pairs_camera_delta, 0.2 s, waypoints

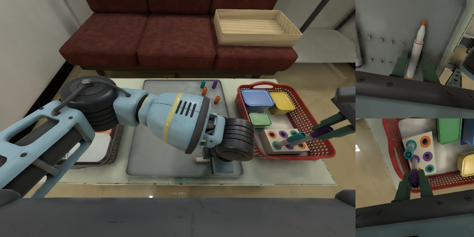R 403 37 330, 0 51 86, -1 -86 51, 18. L 120 148 430, 0 50 87, 0 87 -50, 30. Base. Head 0 60. Camera 468, 0 -50 -87

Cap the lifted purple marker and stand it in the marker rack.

R: position x=+0 y=+10 z=+17 grip=-18 | L: position x=+0 y=+1 z=+2 rotation rx=+0.0 ry=+0.1 rz=-0.1 | base forward=+0 left=+0 turn_left=+0.0 | head pan=-0.1 tilt=+0.0
